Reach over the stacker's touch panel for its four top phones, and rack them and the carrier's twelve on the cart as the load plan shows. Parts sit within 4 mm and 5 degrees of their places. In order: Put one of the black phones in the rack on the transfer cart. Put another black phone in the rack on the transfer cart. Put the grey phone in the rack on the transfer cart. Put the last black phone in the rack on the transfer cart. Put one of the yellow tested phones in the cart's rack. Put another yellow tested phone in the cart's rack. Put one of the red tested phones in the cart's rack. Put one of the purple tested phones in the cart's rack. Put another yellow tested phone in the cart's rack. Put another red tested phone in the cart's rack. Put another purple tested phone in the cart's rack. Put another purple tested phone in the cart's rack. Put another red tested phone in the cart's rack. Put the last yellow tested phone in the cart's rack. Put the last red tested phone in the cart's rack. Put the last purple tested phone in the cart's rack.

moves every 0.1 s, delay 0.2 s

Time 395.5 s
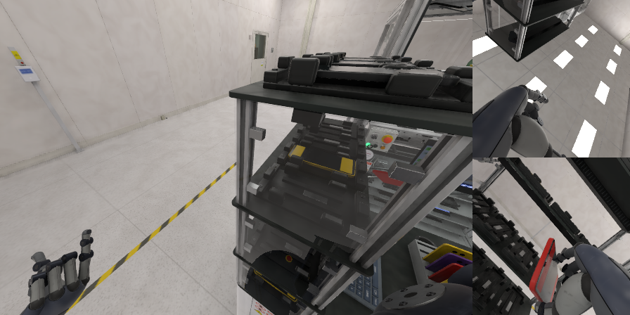C534 R633585341459583537419448526043t515513625i514598625m506545562r490543556l478542551e624524272 L412581292462445574410539482072t515512623i515394623m506456574r490459566l478461559e436629178 E480534

R480521488511487495500
R482524486512487495500
R484526485512487495500
R484529485512486495500t503522497i501477502
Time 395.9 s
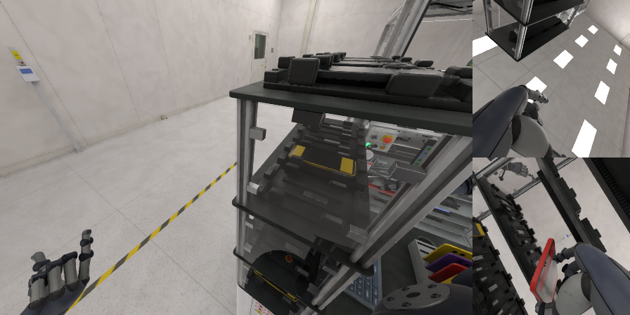C534 R623593337458580542412453500043t514513625i515598625m506545562r490543556l478542551e625523270 L412581292462445574410539482072t515512623i515394623m506456574r490459566l478461559e436629178 E480534

R484531484512486495500
R484534484512487495500
R483535484512487495500
R482538483512487495500
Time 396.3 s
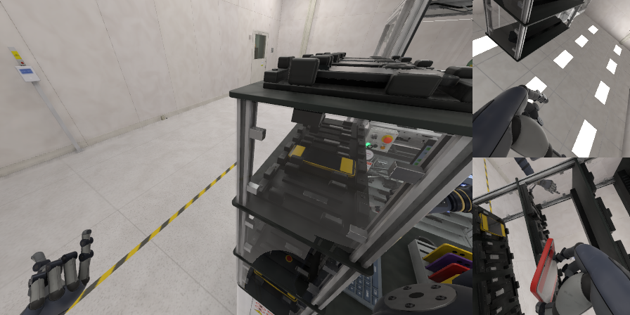C534 R616605330455575548411462475043t514513625i516598625m506545562r490543556l478542551e626526269 L412580292462445574410539482072t515512623i515394623m506456574r490459566l478461559e436629178 E480534

R481540483512486495500
R480543483512486496500
R479544483512487496500
R479546482512487496500
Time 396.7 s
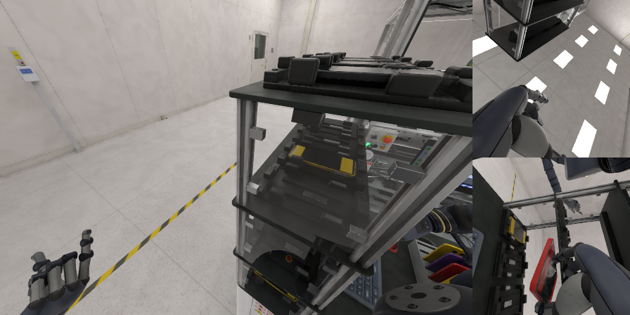C534 R608622324450569552416476452044t515512625i516597625m506545562r490543556l478542551e628532271 L412580292462445574410539482072t515512623i515394623m506456574r490459566l478461559e436629178 E480534

R478546483511487496500
R474543489510488496500
R469538496508490496500
R463527506505493497500
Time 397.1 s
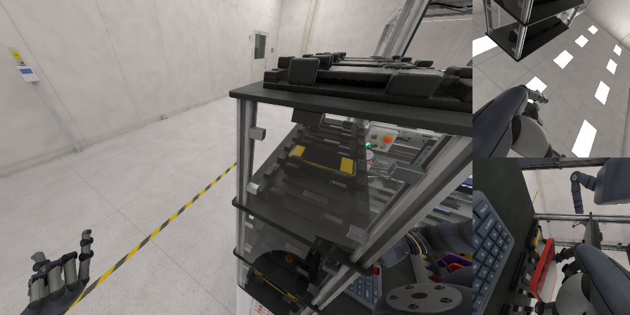C534 R599641316443563553426490433044t515512625i516598625m506545562r490543556l478542551e629543275 L412580292462445574410539482072t515512623i515394623m506456574r490459566l478461559e436629178 E480534

R459516516503496499500
R459507523
R460503524
R463501523
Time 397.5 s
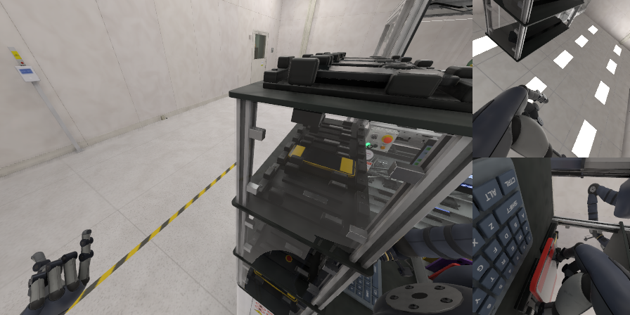C534 R583654319440560553434499425044t515513625i516598625m506545562r490543556l478542551e629552280 L412580292462445574410539482072t515512623i515394623m506456574r490459566l478461559e436629178 E480534

R467501521
R471500519
R476500515
R486499509
